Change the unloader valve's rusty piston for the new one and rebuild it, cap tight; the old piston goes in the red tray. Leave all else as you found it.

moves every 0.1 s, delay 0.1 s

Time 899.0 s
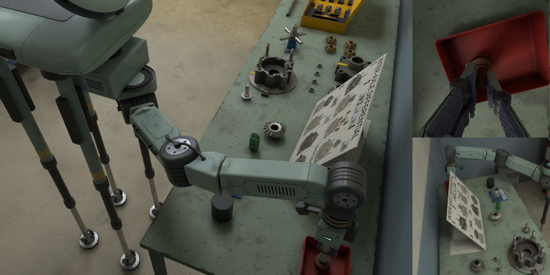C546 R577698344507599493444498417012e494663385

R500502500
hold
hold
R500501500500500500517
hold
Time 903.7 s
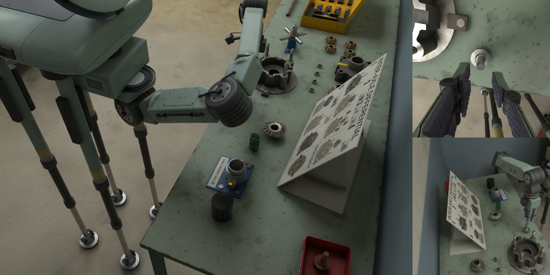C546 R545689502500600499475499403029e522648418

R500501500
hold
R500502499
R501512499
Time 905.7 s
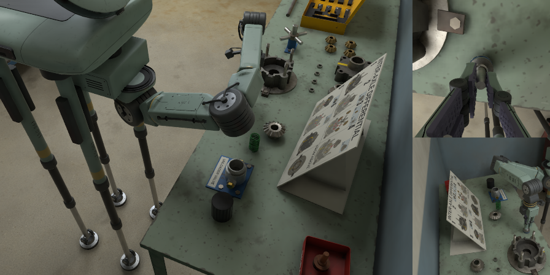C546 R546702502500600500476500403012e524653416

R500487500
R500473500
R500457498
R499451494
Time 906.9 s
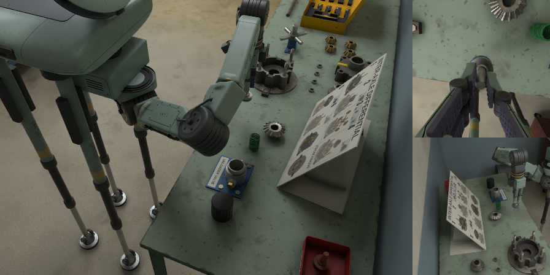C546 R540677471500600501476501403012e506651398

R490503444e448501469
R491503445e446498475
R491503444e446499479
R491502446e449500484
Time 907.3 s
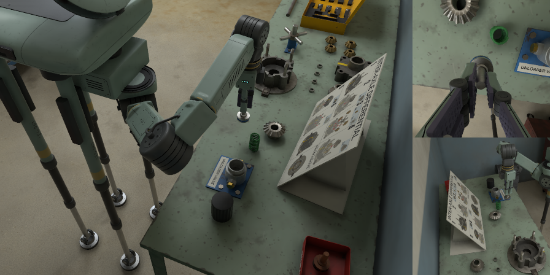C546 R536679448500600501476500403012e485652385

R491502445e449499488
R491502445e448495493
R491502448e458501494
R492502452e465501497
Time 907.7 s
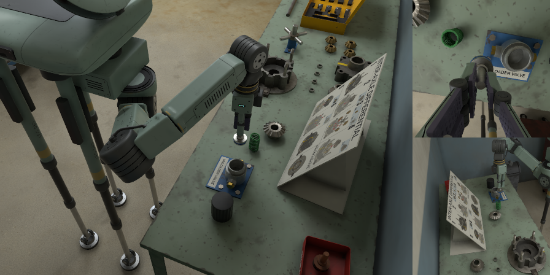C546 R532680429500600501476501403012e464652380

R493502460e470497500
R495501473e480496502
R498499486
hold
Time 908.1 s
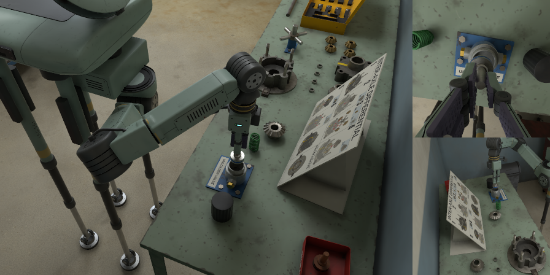C546 R529681412500600501476501403012e451651380

hold
hold
hold
R500508500
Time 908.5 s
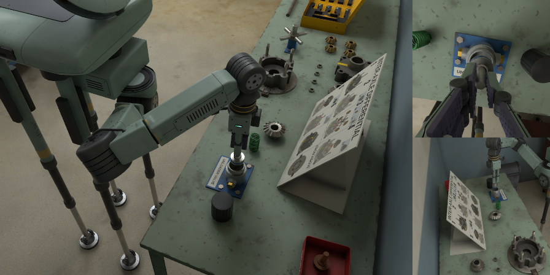C546 R529680411500600500476500403012e451651380

R499515500
R499517500
R500514500
R500517500
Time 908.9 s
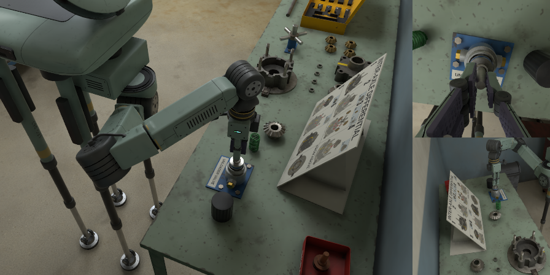C546 R529686411500600500476500403012e450654379

R500520500
R500519500
R500515500
R500508500
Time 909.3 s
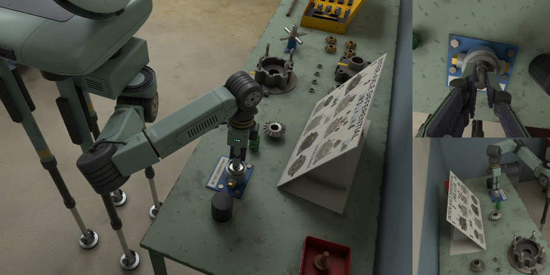C546 R529693411500600500476500403012e450658377

hold
hold
R500501500500500500517
hold
hold
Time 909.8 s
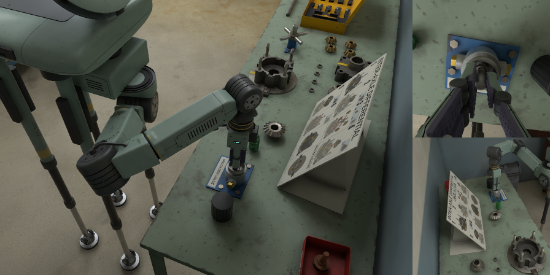C546 R529695411500600500476500403012e450659377

hold
hold
hold
hold
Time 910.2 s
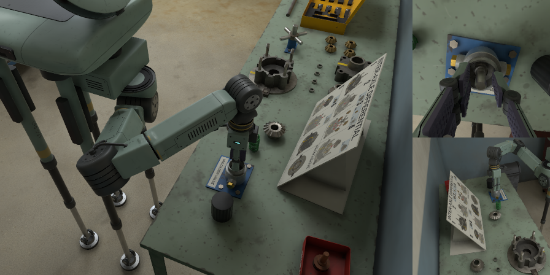C546 R529695411500600500476500403029e450659377

hold
R500487500e499490503
R501474502
R507469512
R514476525500500500516
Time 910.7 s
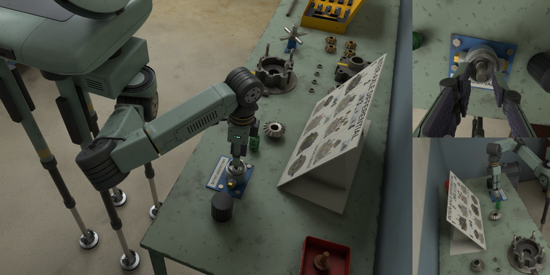C546 R529689412500600500476500403029e450656378

R521491537
R525505544e536485509
R526513547e539487511
R524513543e537489512
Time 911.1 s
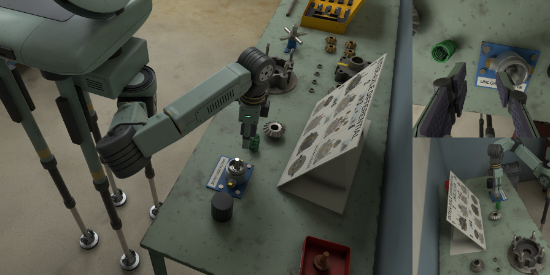C546 R538686427500600500476500403043e462649381

R519511535e531494509
R514508525e526503505
R508504513e516507501
R503502504
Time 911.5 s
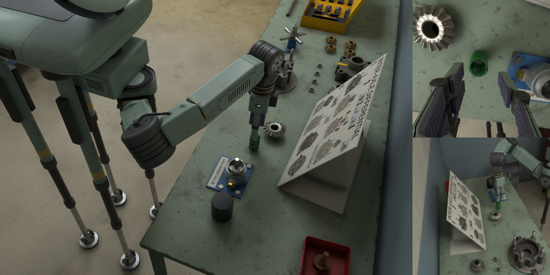C546 R546690440500600500476500403045e476646385

hold
hold
R500509500
R500518500
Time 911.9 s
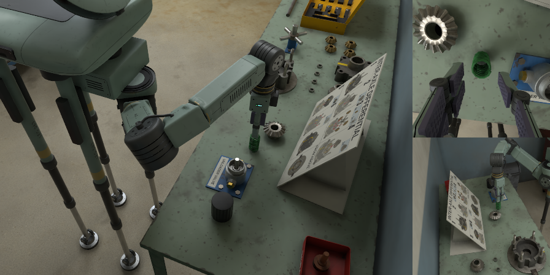C546 R546690440500600500476500403045e477647385

R500526500
R500528500
R500525500
R500519500
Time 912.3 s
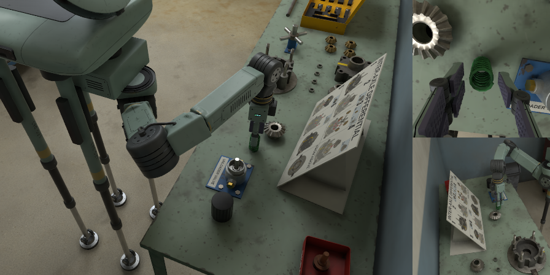C546 R546701440500600500476500403045e477651383

R500510500
hold
hold
R500500500500500500475
hold
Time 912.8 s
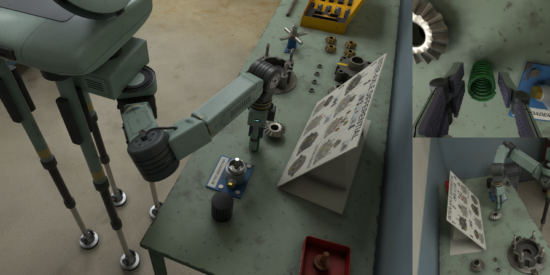C546 R546704440500600500476500403045e478654382

hold
hold
hold
hold
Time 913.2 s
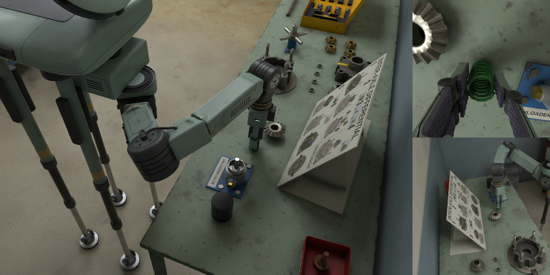C546 R546705440500600500476500403032e478654382

hold
hold
hold
hold
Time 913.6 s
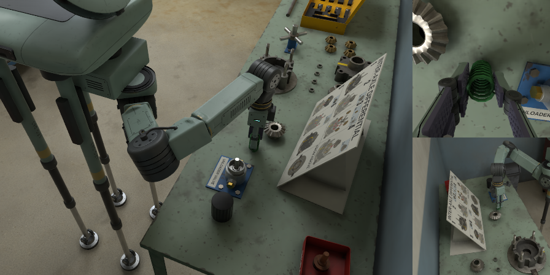C546 R546705440500600500476500403031e478654382

R500486500
R500471500
R500454500e497479508
R499448498e497477510
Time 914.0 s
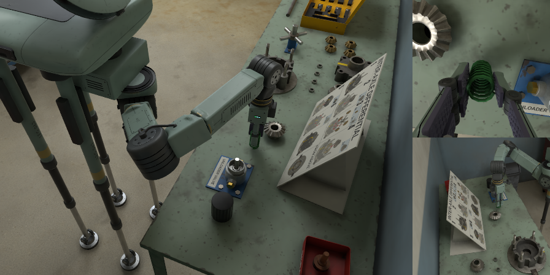C546 R546699440500600500476500403031e477652383

R495446491e491479508
R489451481
R481467466
R475485456
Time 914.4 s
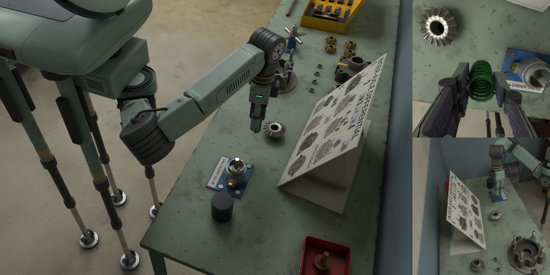C546 R544680438500600500476500403031e474644386

R473497451e461515486
R474502453
R478504461
R485503473e475504497
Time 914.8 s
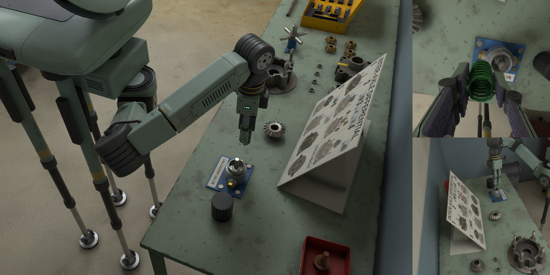C546 R533674419500600501476501403031e459649381

R492502485e484497501
hold
hold
hold
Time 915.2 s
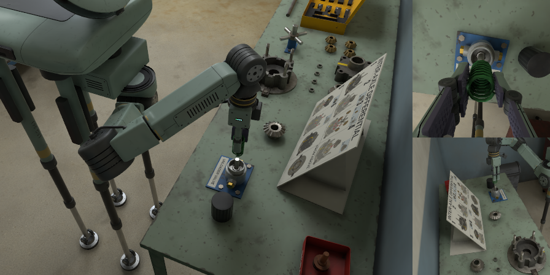C546 R529675411500600500476500403031e452650380

R500510500
R500520500
R500525499
R500525499
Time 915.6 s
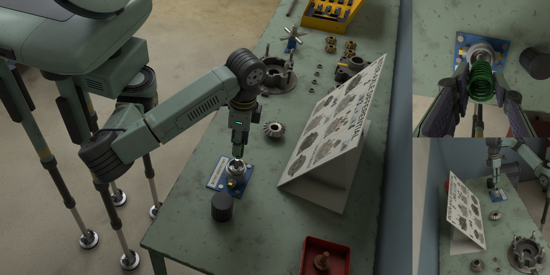C546 R529679411500600500476500403031e452652379

R500526500
R500526501e495511496
R500522500
R500515500
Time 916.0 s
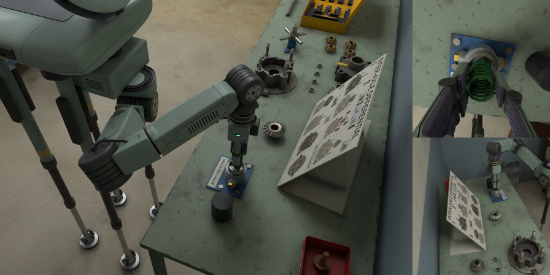C546 R529690411500600500476500403031e451658377

R500508500
hold
hold
R500501500500500500514
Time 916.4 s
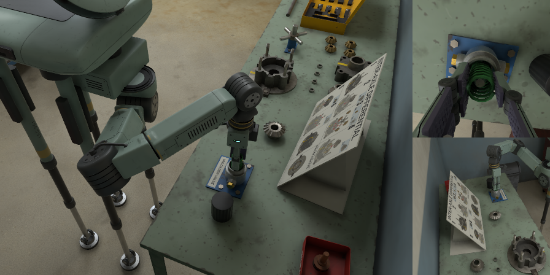C546 R529694411500600500476500403031e450659377

hold
hold
hold
hold
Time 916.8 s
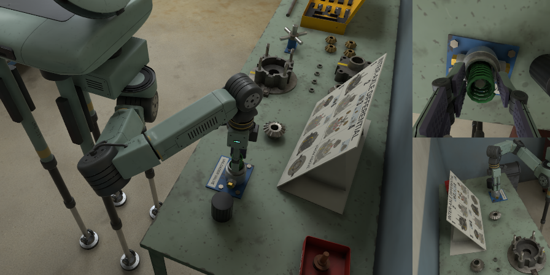C546 R529694411500600500476500403045e450660377

hold
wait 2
R500488500
R500475499
R498463496
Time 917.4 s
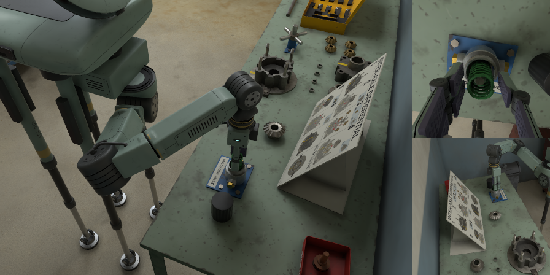C546 R529693411500600500476500403045e450659377

R496461489500500500531
R491474474e487491504
R485492460e472493505
R482504451e466499504
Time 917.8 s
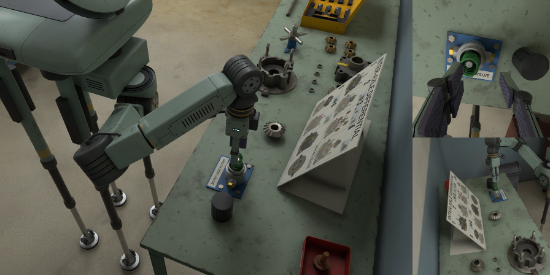C546 R526678404500600500476500403051e449654379

R482509451
R484515457e477513499
R487521464e477504503
R492523478e482501504
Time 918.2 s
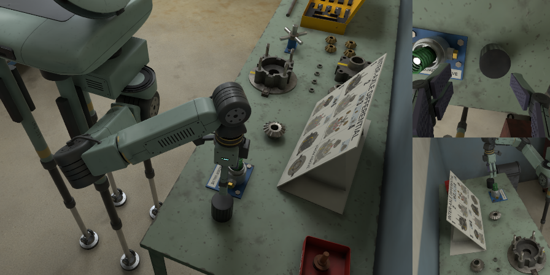C546 R519683386500600501476501403076e437656379

R496521490
R500513498
R500505500
R500500501
